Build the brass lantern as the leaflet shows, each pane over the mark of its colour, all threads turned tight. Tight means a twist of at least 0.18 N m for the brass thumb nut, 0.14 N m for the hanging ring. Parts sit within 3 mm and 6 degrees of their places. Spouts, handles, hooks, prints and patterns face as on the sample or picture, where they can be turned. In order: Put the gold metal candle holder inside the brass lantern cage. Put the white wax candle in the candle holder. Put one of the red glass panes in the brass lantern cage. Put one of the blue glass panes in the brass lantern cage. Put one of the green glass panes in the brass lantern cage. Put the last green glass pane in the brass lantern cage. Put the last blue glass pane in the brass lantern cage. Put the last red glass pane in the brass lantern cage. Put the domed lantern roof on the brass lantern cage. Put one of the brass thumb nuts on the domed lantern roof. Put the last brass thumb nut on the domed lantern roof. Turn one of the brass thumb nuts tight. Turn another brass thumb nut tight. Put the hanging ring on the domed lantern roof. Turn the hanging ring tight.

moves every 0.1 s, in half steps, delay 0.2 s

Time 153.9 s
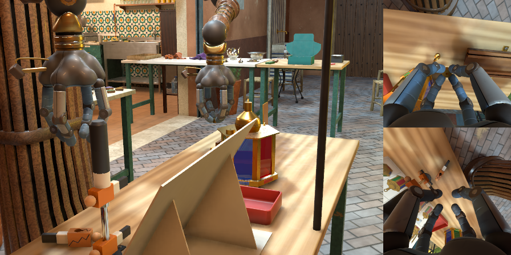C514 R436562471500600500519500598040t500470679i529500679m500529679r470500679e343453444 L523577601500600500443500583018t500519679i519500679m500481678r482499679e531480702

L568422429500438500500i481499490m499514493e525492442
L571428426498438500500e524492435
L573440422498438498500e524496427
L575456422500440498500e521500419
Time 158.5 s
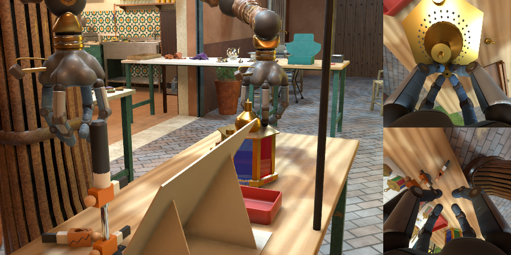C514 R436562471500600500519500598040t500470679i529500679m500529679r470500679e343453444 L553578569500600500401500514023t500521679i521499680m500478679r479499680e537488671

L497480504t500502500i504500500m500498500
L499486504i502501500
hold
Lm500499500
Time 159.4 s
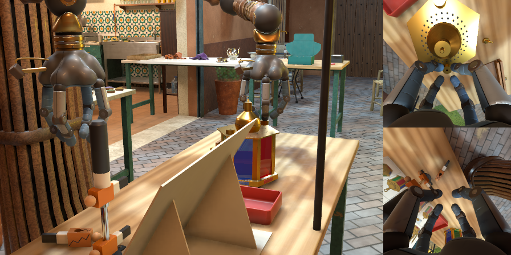C514 R437562471500600500518500598040t500470679i529500679m500529679r471500679e343453444 L553574569499600499401499514030t500525679i525500679m500475678r475499679e537486672

R575498565498456500500t500512500i488500500m500488500r512500500 L507502507490500510500t500498499i496500498m500503498r504500498
R593498578498446498500t500507500i494500500m500494500r506500500 Lt500494497i490500495m500510495r510500495
R600500586498442498500t500506497i490500495m500490495r510500495 Lt500496500i496500500m500505500r504500500
R598502587498440498500t500502500i497500500m500497500r503500500 Lt500498500i497500500m500503500r503500500
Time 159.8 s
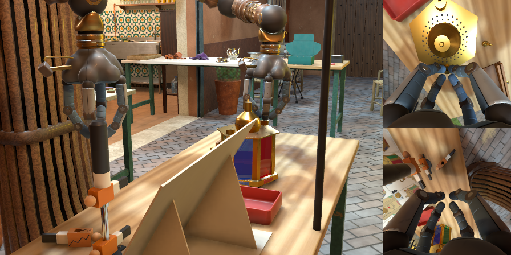C514 R451561483501600499488501599017t500482679i519500679m500519679r481500679e363455439 L554574570493600494401494514016t500519677i517500677m500482677r483500677e536489675

R598502587499440496500t500503499i495500498m500495498r505500498 Lt500496497i493500496m500507496r507500496
R600500588499440496500t500510495i487500492m500486492r514500492e650506512 Lt500501501i502500501m500499501r499500501
R600500588499440496500t500500501i501500500m500501500r499500500e649500521 Lt500498500i498500499m500503499r503500499
R600502588499440496500t500505497i492500496m500492495r508500496 L499498504498504500500t500494498i492500496m500509496r509500496
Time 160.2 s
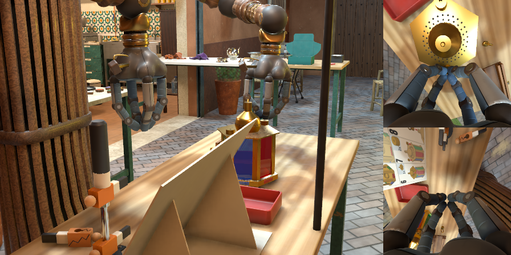C514 R476562504503600499441503581003t500488676i511500675m500511676r489500675e396458439 L554574569494600494401494514009t500515677i513500677m500486677r487500677e536489675

R600504588501440496500t500498502i504500503m500503503r496500503 L499498504496528499500t500500501i502500502m500499501r499500501e505488495
R600506586501438496500t500501500i500501500m500499500r500501500 L497498504496552497500t500501501i502500502m500499501r499500501
R600508584501438494500i501500500m500499500r499500500 L498498502497564495500t500499500i500500501m500501500r501500500
R598510585503440494500t500501500i500501500m500499500r501500500 L498498500495562495500t500499500i499500500m501500500r500499500e508484491
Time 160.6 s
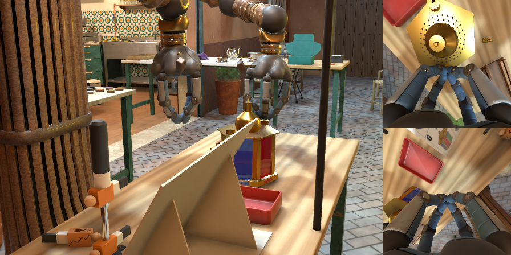C514 R496564520505600500414504550007t500486678i513500677m500513678r487500677e426458447 L554574570493600494406496534008t500514678i513500678m500487678r487500678e537487676

R597514581503442494500t500507496i490500495m500489494r510500495 L498498500496538497500t500496498i494500497m500506497r506500497
R592518576501444494500t500513492i482500489m500481488r519500489 Lt500499500i499500500m500501500r501500500
R570524560501454496500t500498501i503500502m500503501r498500502e571514556 L498498502500502500500t500501501i502500501m500499501r498500501
R546528539503468496500t500499501i502500501m500501501r498500501 L498498502
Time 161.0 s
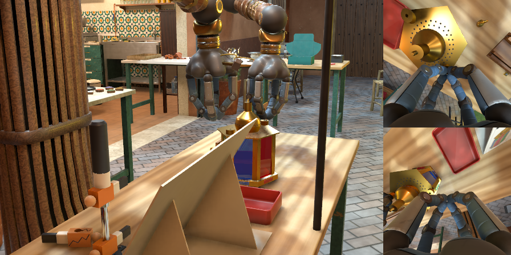C514 R520568540506600505400506503002t500489677i511500676m500510676r490500676e449461461 L554574570493600493420499560006t500513678i513500678m500487678r488500678e538484675

R521528516503484496500i501500500m500499500r499500500 Lm500499501
R502526500t500499501i501500502m500501501r498500501
R495514495500500498500m500502501
Rr499500501
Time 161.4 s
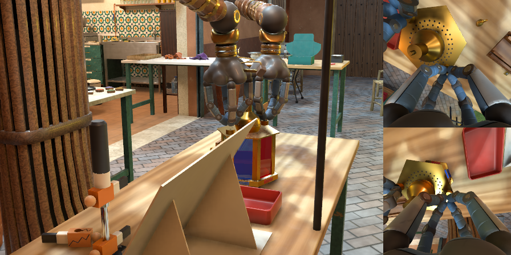C514 R524574544506600506401507492007t500486679i514500678m500513678r486500678e455464467 L554574570493600493420499561009t500514679i514500679m500486679r486500678e538484675

hold
hold
hold
hold
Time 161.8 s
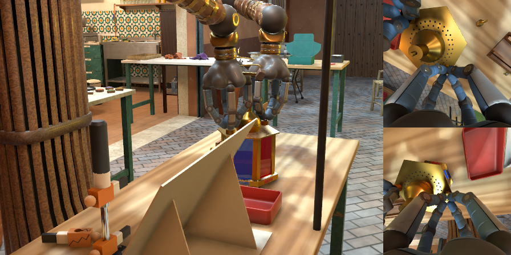C514 R524574544507600506401507492009t500486679i514500679m500514679r486500679e455465467 L554574570493600493420499560009t500514679i514500679m500486679r486500678e538484675

L496498499
R496500497
L496498499
hold
hold
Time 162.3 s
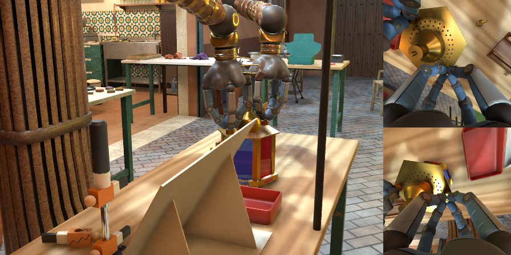C514 R524574543507600506401507492009t500486679i514500679m500514679r486500679e455465467 L554574570493600493420499560009t500514679i514500679m500486679r486500678e538484675

hold
R498506502 L496506499
R500514502500506500500 L496514499500506500500
R498512500504542503500 L496512499498542498500
R498508502505578505500e492532501 L496510499495578495500e508484487
R500508502507596505500e489536502 L498510500493596493500r500499501e510478488
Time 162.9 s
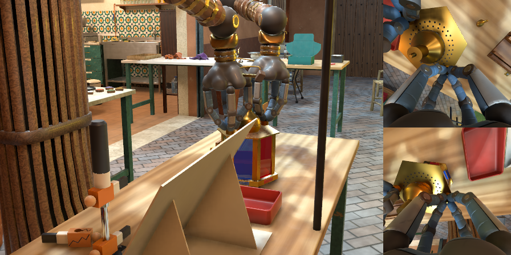C514 R524575543507600506400507498009t500486679i513499678m500514679r486500679e454467467 L553575570493600493424499565008t500514679i514500678m499486679r486501678e538484675

R500508502507600505500i502502501e487540502 L498510500493600493500i501501501r500499501e508480487
R500508502509598506500r501500500e486544501 L498510500495598495500e506484487
R500508502509596506500e486544501 L496510499495596495500r499498501e506486487
R498508502507596505500e485544503 L496510499493596493500i501501502e506486489
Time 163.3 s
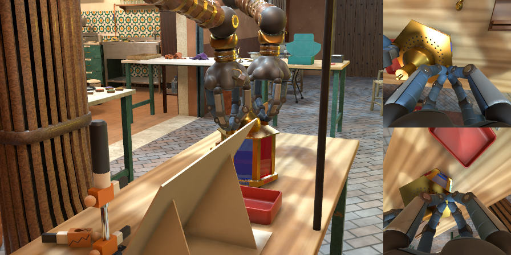C514 R524575543507600506423502563009t500486679i513499678m500514679r485500679e451474466 L553575570494600493484506599009t500514679i514500678m500486679r486501679e540479673

R498508502507596505500t500499500e485546505 L498510502493596493500e506488491
R498508502507594505500i503501502e484548507 L498510502493594495500e504490489
R498508502507594505500e484548507 L500512500493594493500e502490488
R500508500507596505500e484546509 L500512500493596493500i503501503e504492489
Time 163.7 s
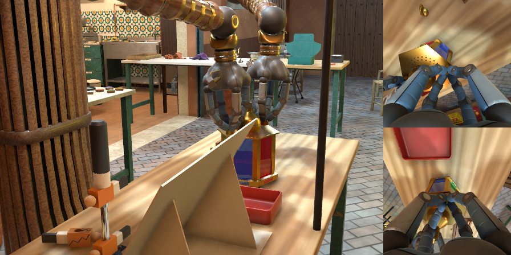C514 R524575543507600506492495600008t500487678i513500678m500514679r485500679e448483467 L553575570493600494560509580009t500514679i512500678m500486679r485500680e541474673

R498508500507596505500t500498501e484548511 L498512500493596493500i504501503r501500499e504492491
R498508500507594505500i503501502e481550513 L500512498493594493500r501501499e502494490
R498508500509594506500e481550515 L498512498493594495500i506501504e502494490
R498508500509596506500i503501502r501499499e483550515 L498512498493596495500i507502504r502501499e501496492
